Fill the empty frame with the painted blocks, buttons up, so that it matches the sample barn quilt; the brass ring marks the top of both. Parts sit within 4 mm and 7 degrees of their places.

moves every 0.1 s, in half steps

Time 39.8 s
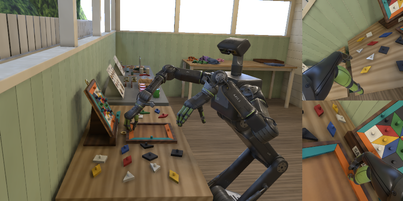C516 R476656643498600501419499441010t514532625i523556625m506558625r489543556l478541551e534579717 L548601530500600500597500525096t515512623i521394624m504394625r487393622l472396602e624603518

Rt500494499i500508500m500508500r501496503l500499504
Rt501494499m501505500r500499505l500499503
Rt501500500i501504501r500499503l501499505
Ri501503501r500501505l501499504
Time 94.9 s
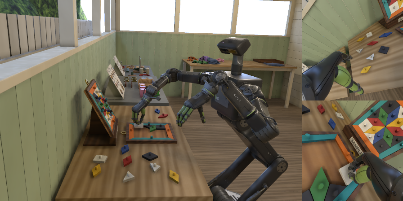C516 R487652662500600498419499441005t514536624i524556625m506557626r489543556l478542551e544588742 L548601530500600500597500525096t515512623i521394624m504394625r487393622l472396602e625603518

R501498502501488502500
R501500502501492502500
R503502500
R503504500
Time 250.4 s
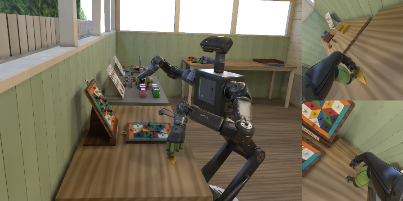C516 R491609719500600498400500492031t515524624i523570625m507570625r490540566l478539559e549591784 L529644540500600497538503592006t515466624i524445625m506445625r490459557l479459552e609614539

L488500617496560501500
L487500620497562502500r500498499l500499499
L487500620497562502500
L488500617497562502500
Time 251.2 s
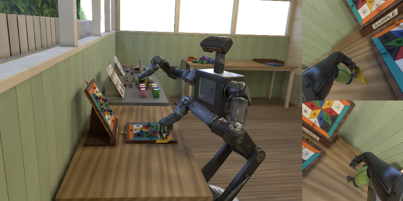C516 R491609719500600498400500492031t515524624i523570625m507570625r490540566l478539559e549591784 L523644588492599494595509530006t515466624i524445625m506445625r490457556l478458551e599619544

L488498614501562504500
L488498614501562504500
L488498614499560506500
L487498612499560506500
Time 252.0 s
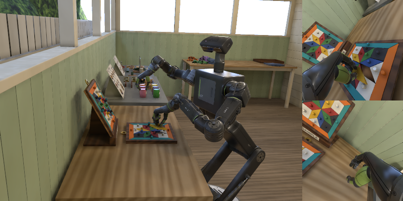C516 R491609719500600498400500492031t515524624i523570625m507570625r490540566l478539560e549591784 L517644636484599504584515448006t515466624i524445625m506445625r490457556l478458551e580621557

L496504531501516502500
L500508516501510502500t500491497i499504498
L501516507
L502522499
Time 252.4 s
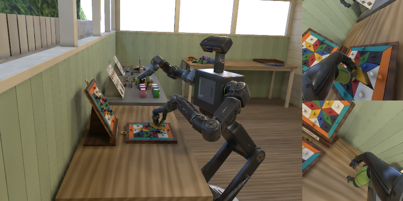C516 R491609719500600498400500492031t515524624i523570625m507570625r490540566l478539560e549591784 L516646642484598506577517438006t515466624i524445625m506445625r490457556l478458551e578622559

L502518499
L502510499
L502504499
hold
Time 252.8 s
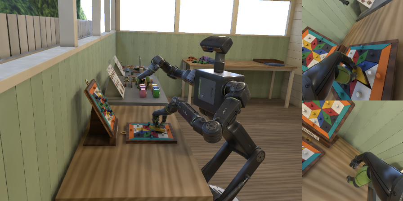C516 R491609719500600498400500492031t515524624i523570625m507570625r490540566l478539559e549591784 L516650642484598506577517439006t515466624i524445625m506445625r490457556l478458551e579624559

hold
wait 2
L502500499
L502502499497500500500
L503504498
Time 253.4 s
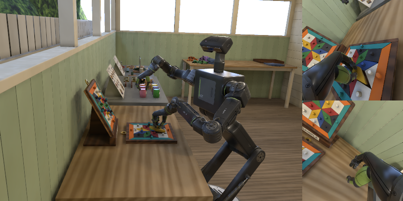C516 R491609719500600498400500492031t515524624i523570625m507570625r490540566l478539560e549591784 L516651642484599505577516438006t515466624i524445625m506445625r490457556l478458551e579624559

L503506498
L508508497
L510508497
L512508496
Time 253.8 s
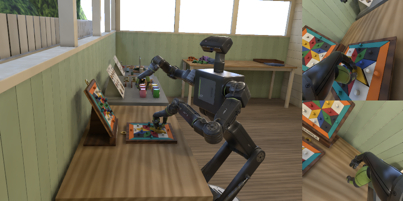C516 R491609719500600498400500492031t515524624i523570625m507570625r490540566l478539559e549591784 L517653641484599505577516438006t515466624i524445625m506445625r490457556l478458551e581625559

L513508494
L510508497498500494500
L503508500496500488500
L496508501495500484500
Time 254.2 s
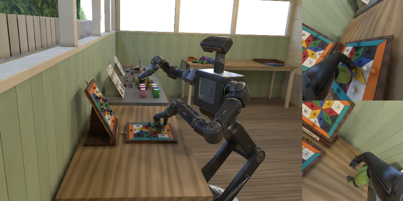C516 R491609719500600498400500492031t515524624i523570625m507570625r490540566l478539560e549591784 L518655641490599503578510438006t515465624i524445625m506445625r490457556l478458551e580625559

L494508502494500482500
L494508502496500485500
L496506501497500490500
L500504500
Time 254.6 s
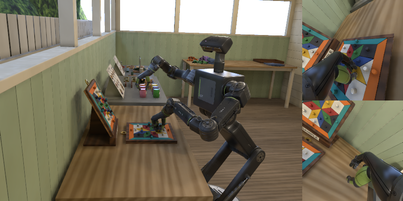C516 R491609719500600498400500492031t515524624i523570625m507570625r490540566l478539559e549591784 L517657641500600500579500438006t515466624i524445625m506445625r490457556l478458551e576623562

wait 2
Lt500495499i500502500m500503499
Lt500501500i500501500m500501500
Lt500502500i500498500m500498500
Lt500504500i500496500m500496500
Lt500505500i500491500m500491500r500501502l500501501
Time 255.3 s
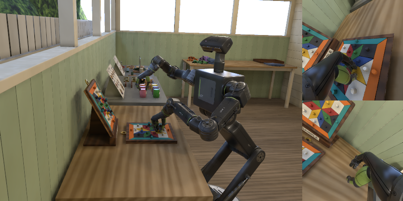C516 R491609719500600498400500492031t515524624i523570625m507570625r490540566l478539560e549591784 L517657641500600500579500438010t515468624i524443625m506443625r490457556l478458551e576623562

Lt500505500i500492500m500491500r500504504l501503503
Lt500501500m500495500r500501505l501502505
Lr500501503
Lm501500500r500499504l500500502
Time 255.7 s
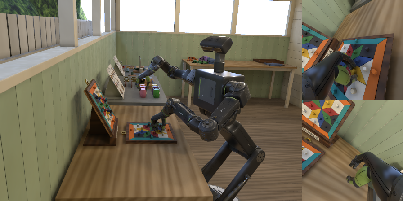C516 R491609719500600498400500492031t515524624i523570625m507570625r490540566l478539560e549591784 L517657641500600500579500438021t515471624i524435625m506435625r490459561l479461555e576623562

Ll500500502
Lr500499503
Lr500500502l500500502
hold
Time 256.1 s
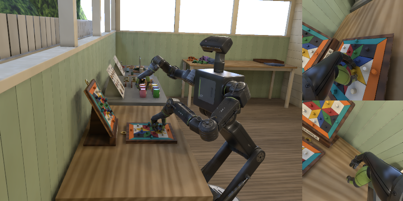C516 R491609719500600498400500492031t515524624i523570625m507570625r490540566l478539560e549591784 L517657641500600500579500438021t515471624i524435625m507435625r490459564l478461558e576623562

L502486499t500513500i500487500m500487500r500501501l500500502
L502466499r500501501
L508444494500496500500l501500501
L520430480500488500500r500501501
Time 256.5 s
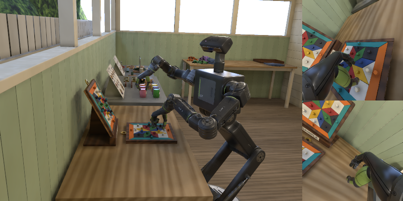C516 R491609719500600498400500492031t515524624i523570625m507570625r490540566l478539560e549591784 L518649640500600500580500440046t514483624i524423625m507422625r490460565l479461559e574620562

L537420460500478500500r500500501
L557410443499466498500
L565412434499460498500e521448456
L563422435499460498500
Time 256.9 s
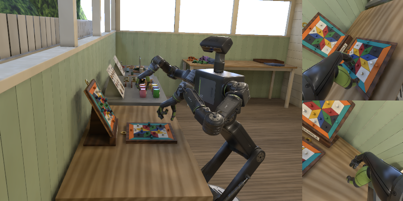C516 R491609719500600498400500492031t515524624i523570625m507570625r490540566l478539560e549591784 L530630628499600500593500462047t515484624i524422625m507422625r490460566l479461559e578611553

L557434443500464497500
L545448454500470497500
L531466468499480498500
L520478480499488498500
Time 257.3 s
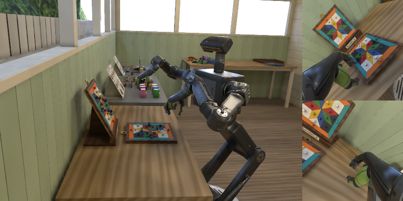C516 R491609719500600498400500492031t515524624i523570625m507570625r490540566l478539559e549591784 L538620620500600500598500481047t515484624i524422625m507422625r490460566l479461559e582604548

L511488489499494498500
L505494493
hold
hold
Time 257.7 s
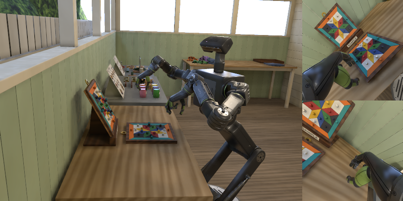C516 R491609719500600498400500492031t515524624i523570625m507570625r490540566l478539559e549591784 L539619619500600500599500483047t515484624i524422625m507422625r490460566l479461559e582602547

hold
hold
hold
hold
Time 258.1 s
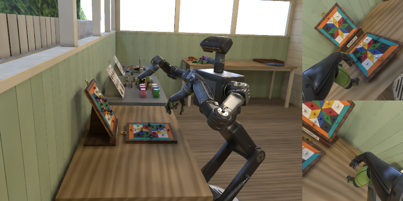C516 R491609719500600498400500492031t515524624i523570625m507570625r490540566l478539560e549591784 L539619619501600500599499483047t515484624i524422625m507422625r490460566l479461559e582602547

hold
hold
hold
hold
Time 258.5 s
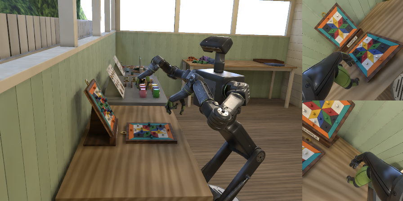C516 R491609719500600498400500492031t515524624i523570625m507570625r490540566l478539559e549591784 L539619619501600500599499483047t515484624i524422625m507422625r490460566l479461559e582602547

done
